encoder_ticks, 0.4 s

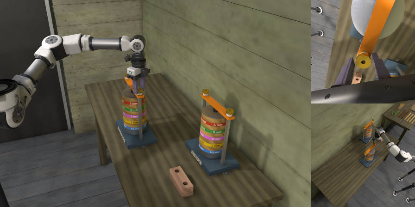R joints -46 113 94 81 66 90 -147, 810 38 1078, 0 0 -100, 92 38 0, 40. Torso joints 664. Base. Camera 255 -1035 1673, 45 75 -49, 86 -52 0
1523,3339,3113,2973,2803,3076,375,40,664,0,0,2048

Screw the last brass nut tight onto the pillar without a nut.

1523,3339,3112,2974,2803,3075,374,0,664,0,0,2048
